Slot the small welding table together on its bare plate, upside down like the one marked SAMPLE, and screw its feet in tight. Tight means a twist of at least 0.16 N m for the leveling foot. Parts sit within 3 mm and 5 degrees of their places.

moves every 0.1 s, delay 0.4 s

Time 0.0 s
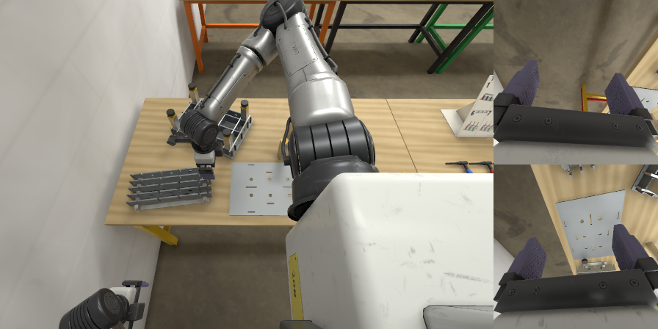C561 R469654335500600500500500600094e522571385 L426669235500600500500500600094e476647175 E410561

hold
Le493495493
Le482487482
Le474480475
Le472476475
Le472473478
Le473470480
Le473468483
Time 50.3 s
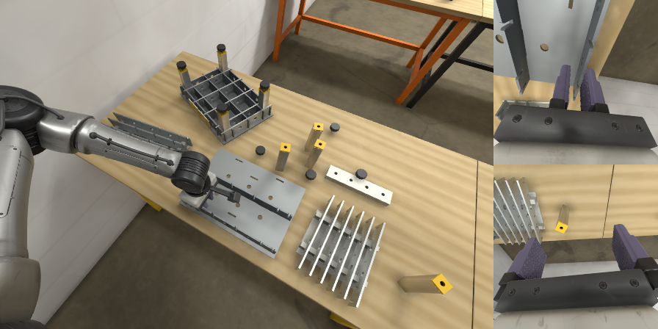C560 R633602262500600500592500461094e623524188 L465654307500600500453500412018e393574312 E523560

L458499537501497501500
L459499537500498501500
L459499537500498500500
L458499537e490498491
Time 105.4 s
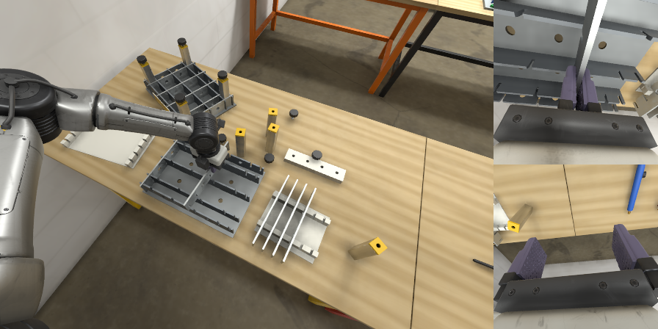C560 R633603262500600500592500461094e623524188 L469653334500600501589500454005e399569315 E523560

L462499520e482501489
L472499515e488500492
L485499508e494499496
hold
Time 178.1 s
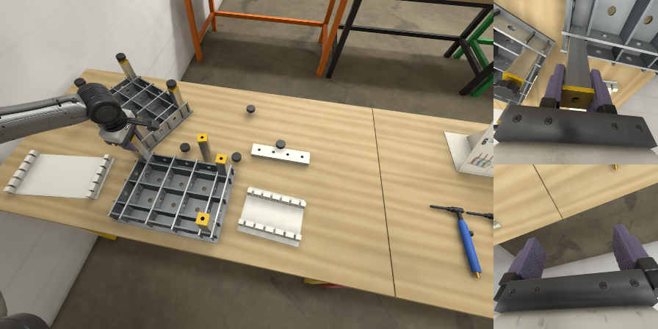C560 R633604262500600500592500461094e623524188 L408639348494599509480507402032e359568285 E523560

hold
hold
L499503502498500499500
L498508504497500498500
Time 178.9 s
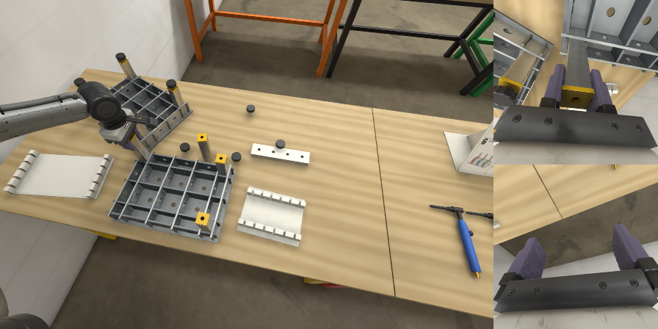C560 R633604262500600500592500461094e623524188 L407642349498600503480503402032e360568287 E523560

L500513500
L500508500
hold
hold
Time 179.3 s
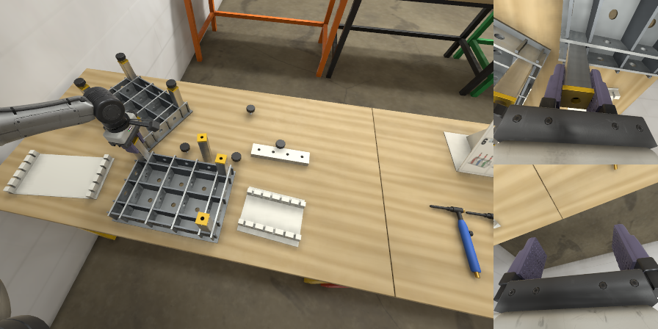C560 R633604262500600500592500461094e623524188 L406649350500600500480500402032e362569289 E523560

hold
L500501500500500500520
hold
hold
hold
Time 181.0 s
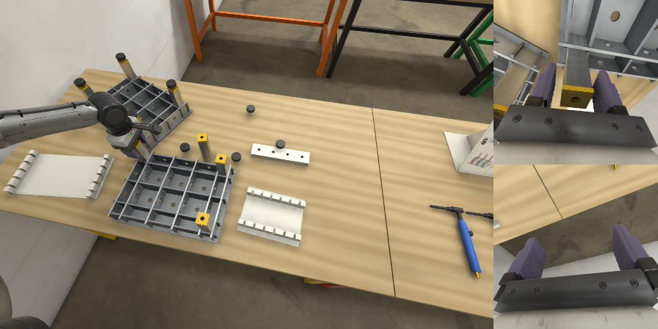C560 R633604262500600500592500461094e623524188 L407650350500600500480500402052e362570290 E523560

L550502505500495500500
L550503505500495500500
L550503505500495500500
L549503505500495500500e536496525
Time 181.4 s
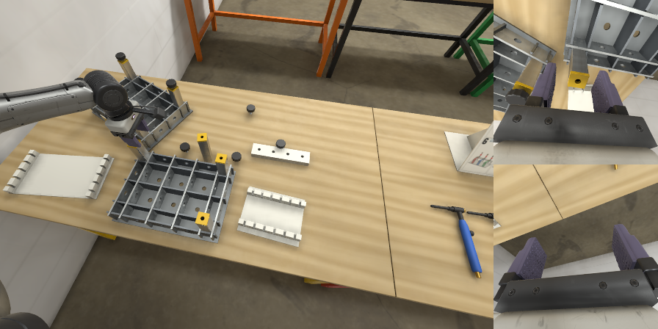C560 R633603262500600500592500461094e623524188 L416636351500600500484500401052e365565292 E523560

L550503505500495499500e537496523
L548502505500495499500e536498520
L540502503500496500500e532499516
L530501503500497500500
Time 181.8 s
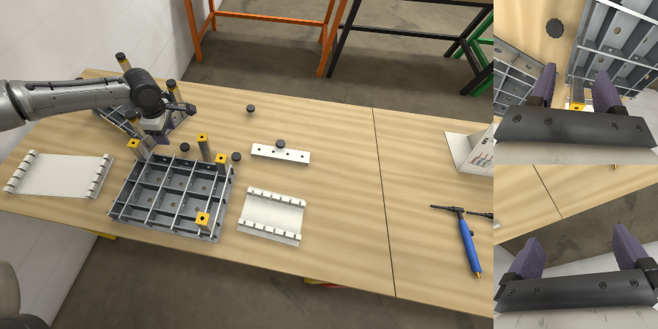C560 R633603262500600500592500461094e623524188 L438637353499600500492500400052e378564304 E523560

L516501502
hold
hold
hold
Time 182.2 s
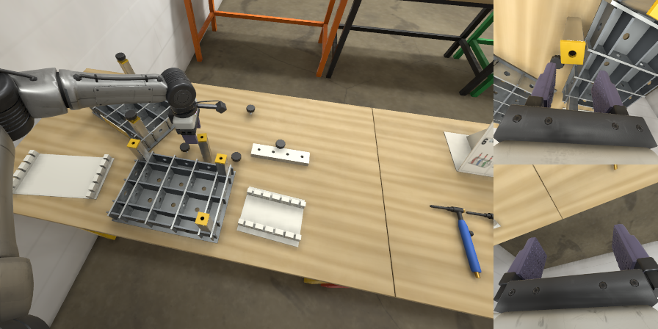C560 R633603262500600500592500461094e623524188 L457638355500600500499500400052e394563313 E523560

hold
L499505503500494500500
L498512505500489500500
L498521504500492500500
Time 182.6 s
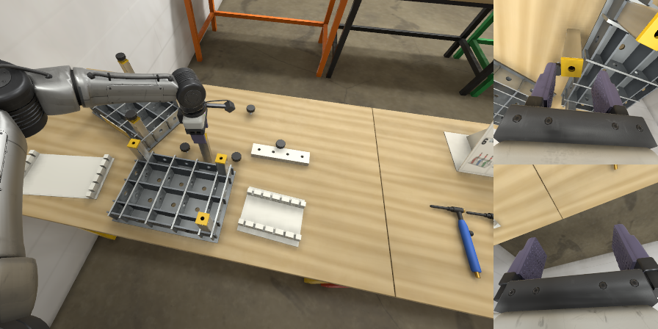C560 R633604262500600500592500461094e623524188 L462639355500600500500500400052e397563314 E523560

L500526501
L500524500
L500518500
L499512500
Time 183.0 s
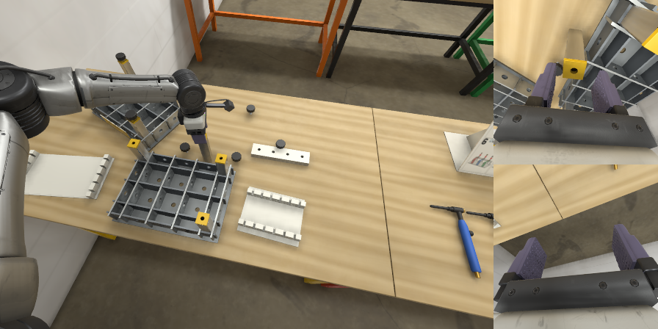C560 R633604262500600500592500461094e623524188 L461641357500600500508500400052e398565315 E523560

L500509500
L500505500
hold
hold
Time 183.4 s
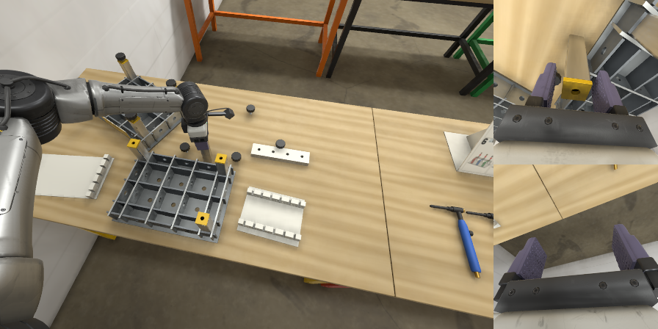C560 R633604262500600500592500461094e623524188 L461651357500600500510500401052e400570315 E523560

L500500500500500500460
L500500500500500500460
L500500500500500500460
hold
L500500500500500500460
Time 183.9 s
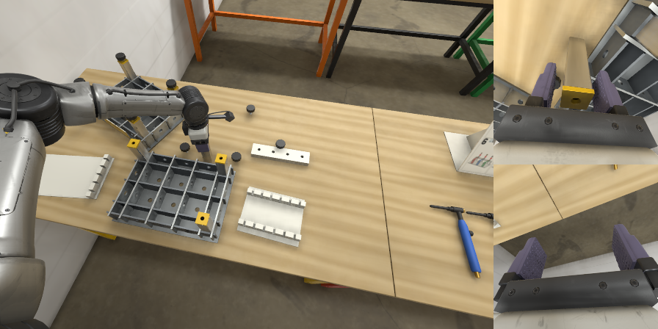C560 R633604262500600500592500461094e623524188 L461653357500600500510500401052e400571316 E523560

L500500500500500500463
hold
hold
hold
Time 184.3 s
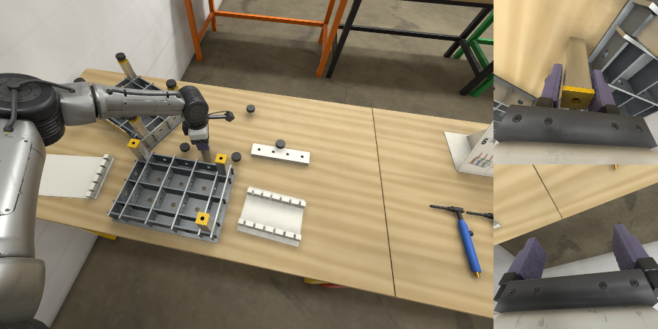C560 R633604262500600500592500461094e623524188 L461653357500600500510500401032e400571316 E523560

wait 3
Re500500500 L500478500e496487499
L500457500e492478497
L500446502e490473495
L500446501
L500446500
L500448500
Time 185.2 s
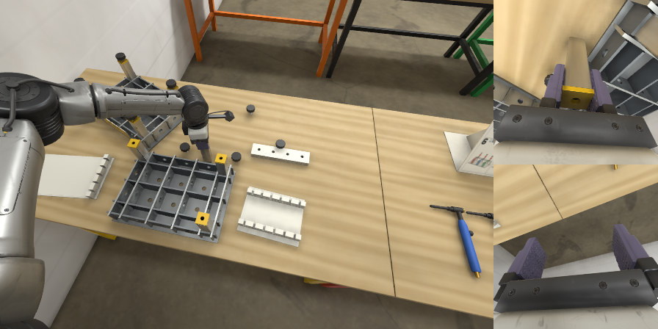C560 R633603262500600500592500461094e623524188 L461650357500600500510500401032e400569316 E523560

L501455501
L501463500e498483496
L500479500
hold
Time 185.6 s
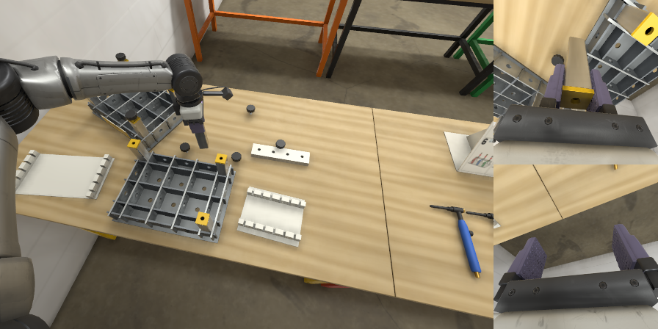C560 R633604262500600500592500461094e623524188 L461630357500600500510500401032e395559313 E523560

hold
hold
hold
L500499500 B500500501
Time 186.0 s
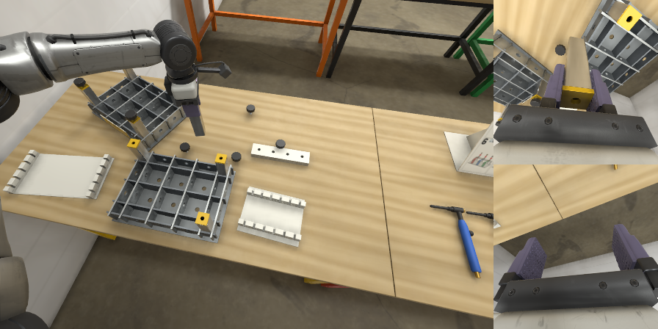C560 R633603262500600500592500461094e623524188 L461612357500600500510500401032e394553312 E523560

B500498507
B501494518
B502490531
B503486544
B503482555
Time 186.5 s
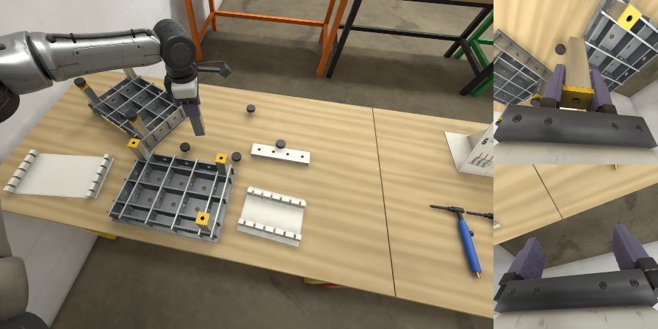C560 R633603262500600500592500461094e623524188 L461612357500600500510500401032e395553312 E523560

B502479563
B502477569
B501475574
B499475577
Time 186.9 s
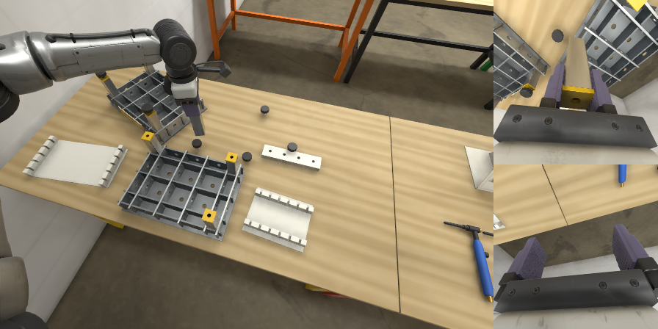C560 R633603262500600500592500461094e622524185 L461612357500600500510500401032e396553314 E523560

B498475576
B496476573
B495478568
B495481561
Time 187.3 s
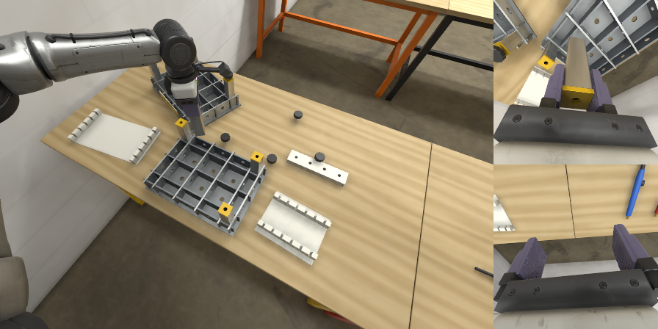C560 R633603262500600500592500461094e621524185 L461612357500600500510500401032e396553315 E523560

B495484551
B496488540
B497492528
B498496515
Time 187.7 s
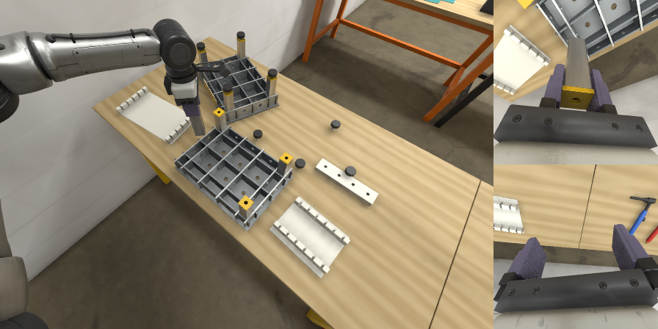C560 R633603262500600499592500461094e622524186 L461612357500600500510500401032e396553314 E523560

hold
hold
hold
hold
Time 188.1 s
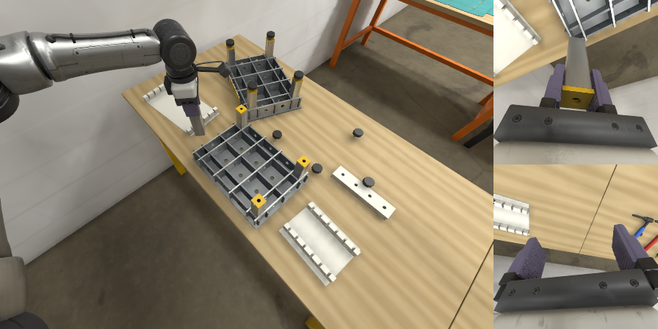C560 R633603262500600500592500461094e622524188 L461612357500600500510500401032e395553312 E523560

hold
L500506500500495501500
L500512499501490501500
L500517499502487502500
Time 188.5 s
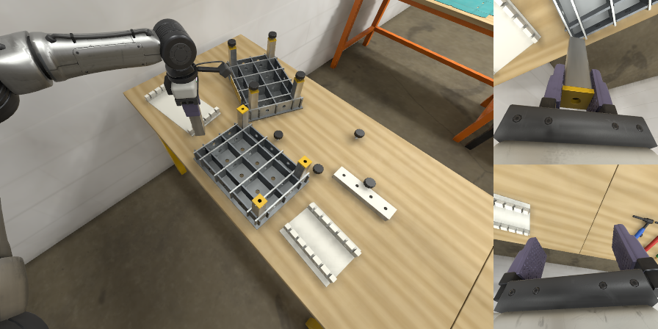C560 R633603262500600500592500461094e623524188 L461612357500600500510500401032e394553312 E523560

L499519499502485502500
L499520499501484502500
L499520499501484502500
L500520498501485502500
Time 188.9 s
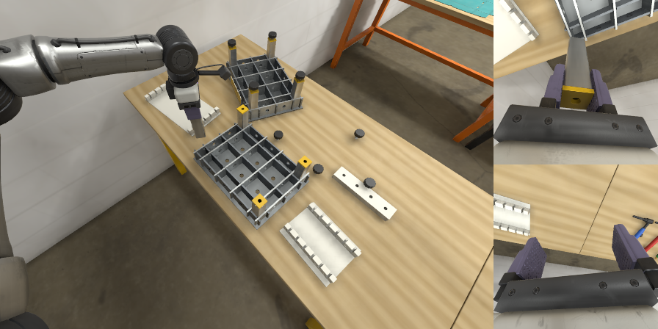C560 R633603262500600500592500461094e623524188 L461616357499600501520501402032e395554312 E523560

L500520498501485502500e506504503
L499519498500484502500e506504503
L499518499500485503500e508506504
L500516499500488502500e506505503
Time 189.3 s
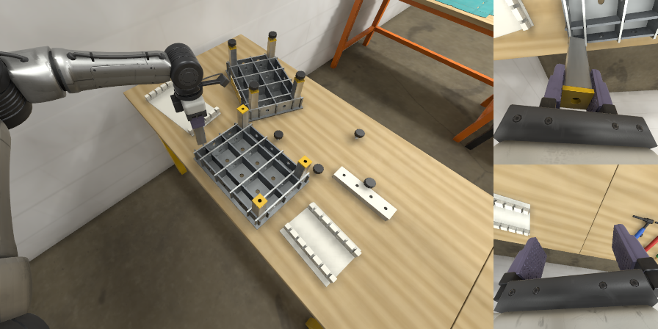C560 R633603262500600500592500461094e623524188 L461625356495600502542504409032e396557313 E523560

L500512499501491501500
L499506500500495501500
hold
L500498500500500500500
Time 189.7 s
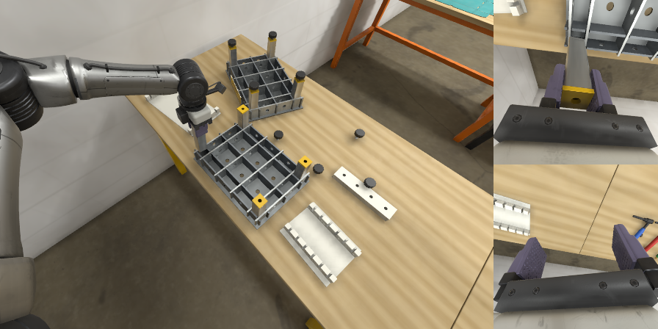C560 R633603262500600500592500461094e623524188 L461633355491600501561506421032e399559314 E523560

hold
L500499500
hold
hold
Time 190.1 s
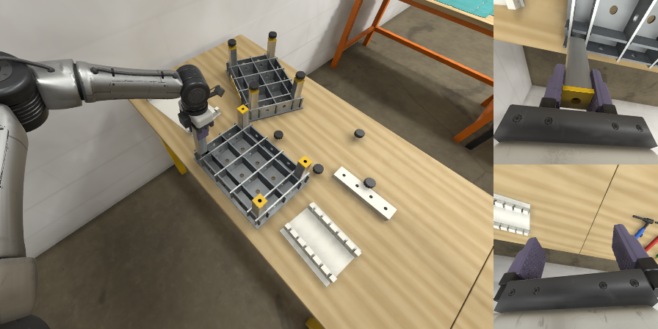C560 R633604262500600500592500461094e623524188 L460636355490600500566507425032e400560315 E523560

hold
L500504501
L501507501
L501507500
L501504500
L502502500
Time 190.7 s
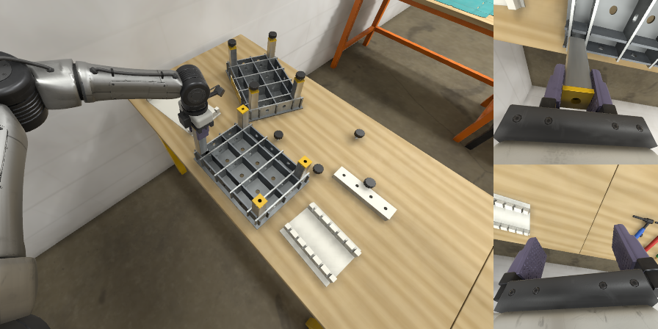C560 R633604262500600500592500461094e623524188 L460636355490600501566507425032e400560315 E523560

L504500500
L505500500
L504500500
L501501500
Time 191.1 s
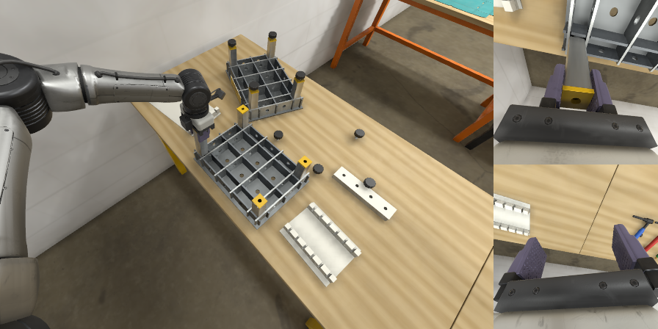C560 R633604262500600500592500461094e623524188 L461639355490600500566507425032e401562315 E523560

L499502500499500497500
L497504500499500496500
L496504500500500496500
L497502500500500497500
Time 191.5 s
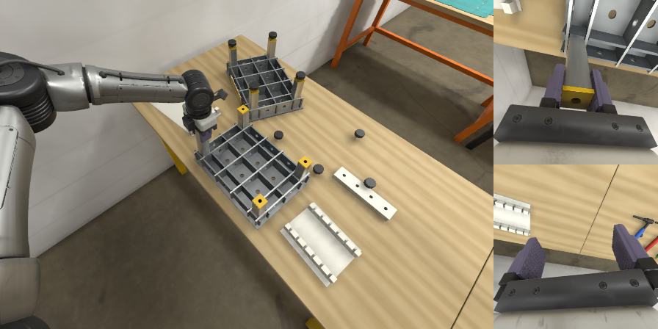C560 R633604262500600500592500461094e623524188 L462639355489599501566508425032e402562316 E523560

hold
L500499500
hold
L500500500
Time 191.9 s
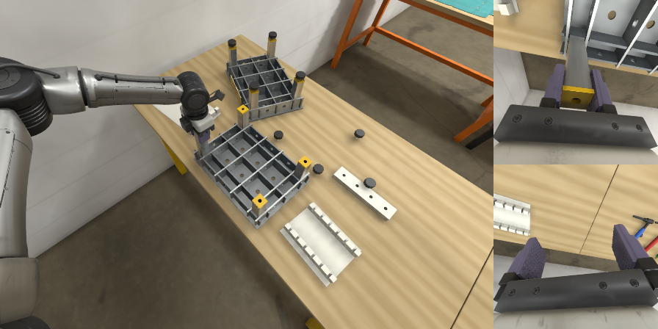C560 R633604262500600500592500461094e623524188 L461641355494600501566504425032e400563315 E523560

L498503500500500498500
L496507500499500496500
L495512500499500496500
L497515500500500497500
L499516500
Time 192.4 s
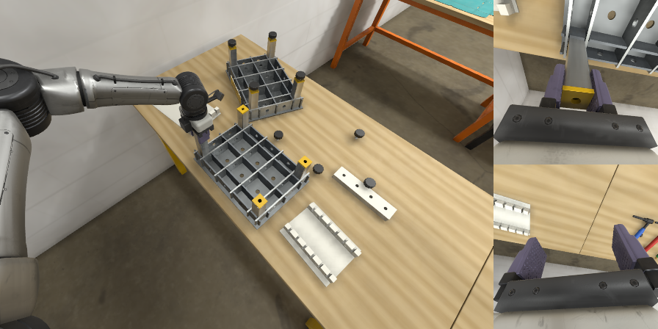C560 R633604262500600500592500461094e623524188 L460641355495600501566504425032e399564315 E523560

L500516500
L500512501
L500508501e503501502
L500503500
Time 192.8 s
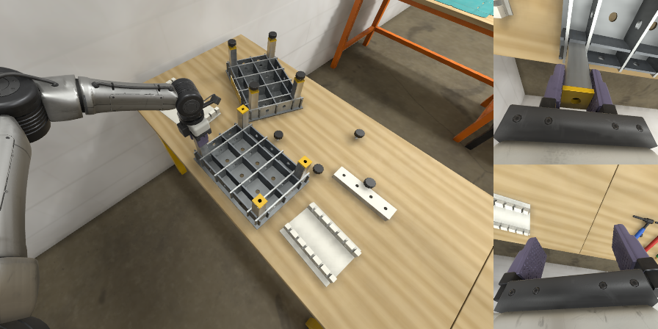C560 R633604262500600500592500461094e623524188 L459647355500600500566500425032e397567314 E523560

hold
hold
hold
L500501500500500500520
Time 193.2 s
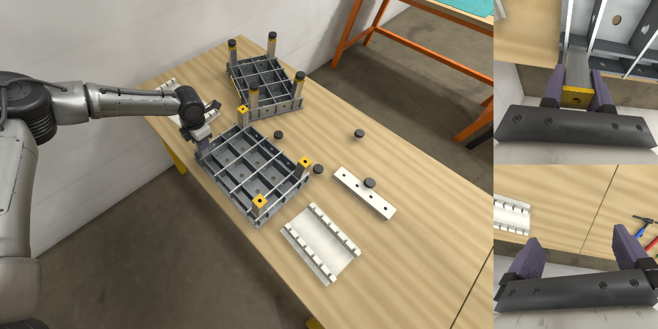C560 R633604262500600500592500461094e623524188 L459652355500600500566500425032e398570315 E523560

hold
hold
hold
hold
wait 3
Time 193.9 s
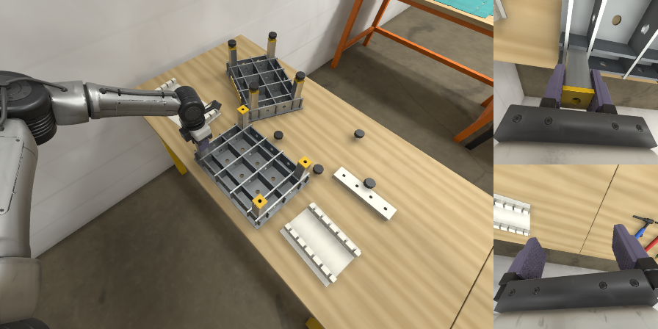C560 R633604262500600500592500461094e623524188 L459652355500600500566500425034e398569315 E523560

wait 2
L500483500
L500466500
L499463501
L499472500
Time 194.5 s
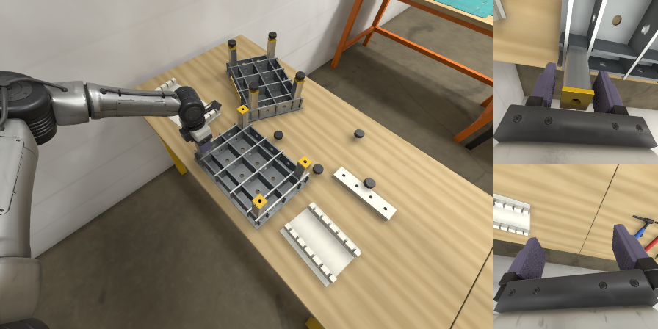C560 R633604262500600500592500461094e623524188 L459652355500600500566500425052e398569315 E523560

L500484499
Le501495500
hold
hold
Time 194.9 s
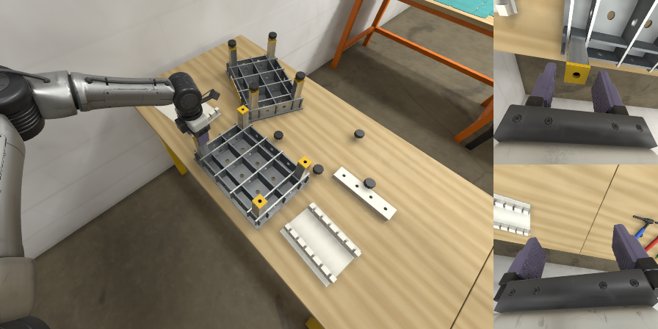C560 R633604262500600500592500461094e623524188 L459640356500600500566500425052e395565313 E523560

hold
B500501496
B501502490
L500500500 B502502483
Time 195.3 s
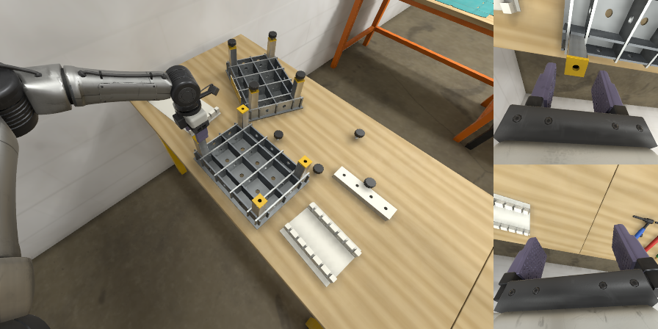C560 R633603262500600500592500461094e623524188 L459637355500600500566500425052e395562313 E523560

B502503477
B501505470
B502506463
B503507456
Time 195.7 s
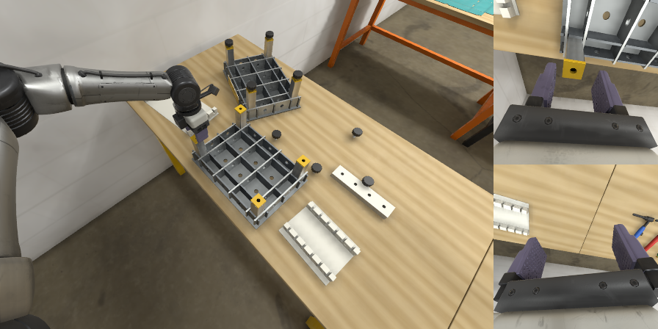C560 R633603262500600500592500461094e623524189 L459637355500600500566500425052e394562312 E523560

B503509451
L501500500 B503510446
B503511440
B503513435
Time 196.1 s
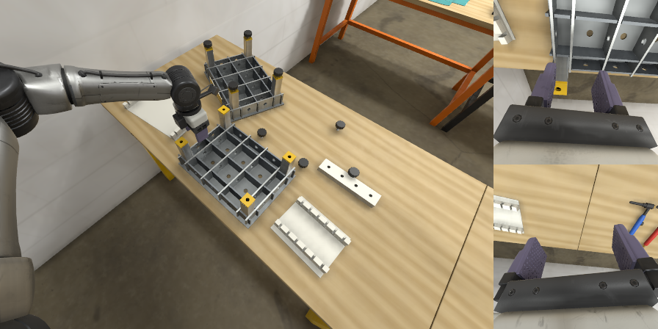C560 R633604262500600500592500461094e623524190 L459637355500600500566500425052e393562312 E523560

B503514431
B502515427
B501516424
B500517421
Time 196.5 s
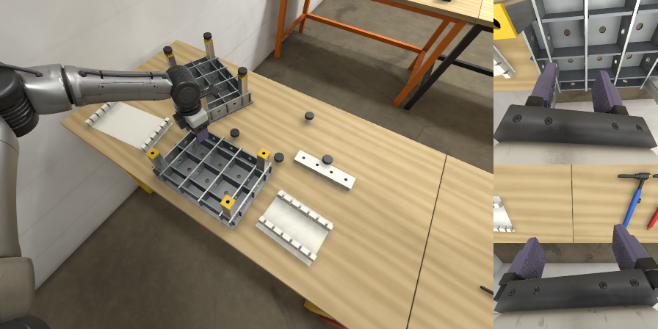C560 R633603262500600500592500461094e624524191 L459637355500600500566500425052e393562311 E523560

B499518419
B499519417
B498519415
B495519414
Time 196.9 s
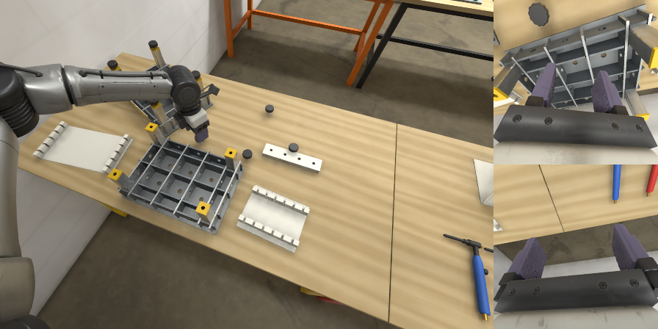C560 R633603262500600500592500461094e624524192 L459637355500600500566500425052e392562310 E523560

B494518415
B494518416
B493517417
B491516418
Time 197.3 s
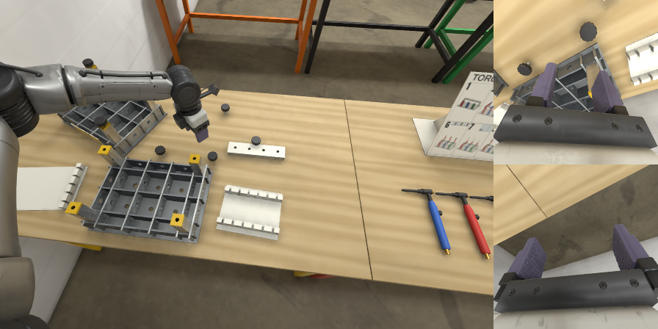C560 R633603262500600500592500461094e624524192 L459637356500600500566500425052e392562310 E523560

B491515420
B491514423
B491512427
B491510431
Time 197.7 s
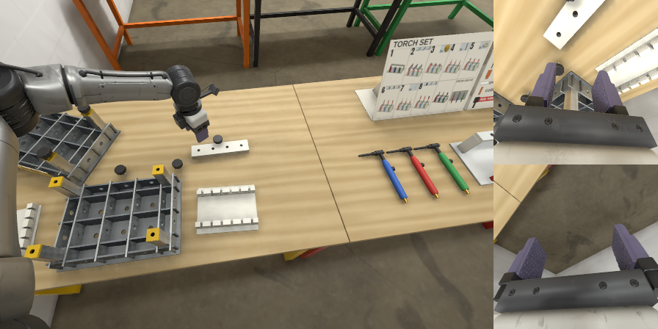C560 R633603262500600500592500461094e624524192 L459637356500600500566500425052e392562310 E523560

B491509435
B491508439
B492507445
B493505450
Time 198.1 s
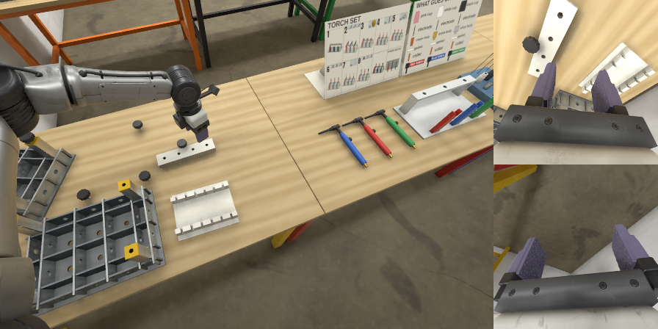C560 R633603262500600500592500461094e624524192 L459637355500600500566500425052e393562311 E523560

B493504456
B495504462
B496503469
B496501476
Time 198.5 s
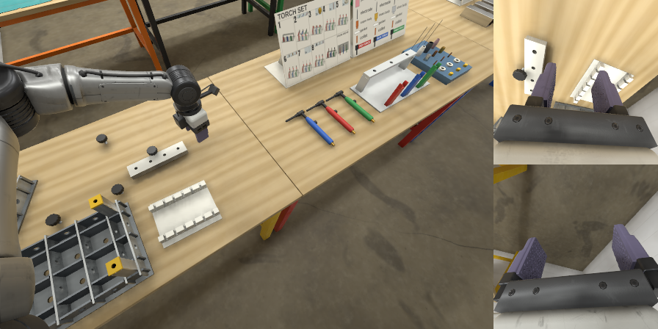C560 R633603262500600500592500461094e623524191 L459637355500600500566500425052e393562312 E523560

B497501483
B499501489
hold
hold
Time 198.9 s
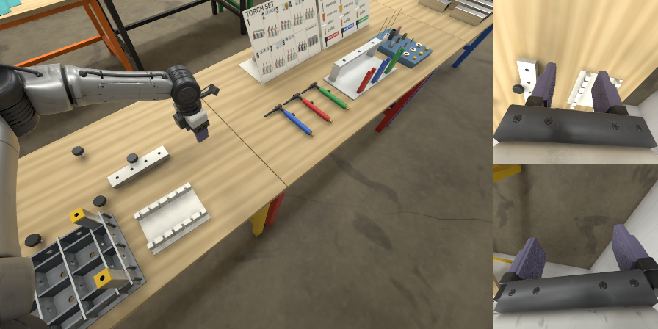C560 R633603262500600500592500461094e623524188 L459637355500600500566500425052e395562313 E523560

hold
hold
hold
hold
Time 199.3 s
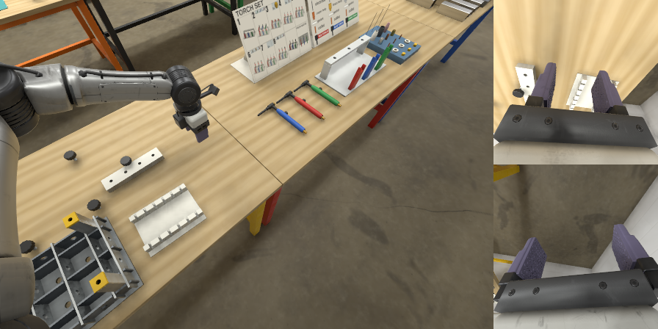C560 R633603262500600500592500461094e623524188 L459637355500600500566500425052e395562313 E523560

hold
L484503500500500500504
L467506500
L455508499
L451508499
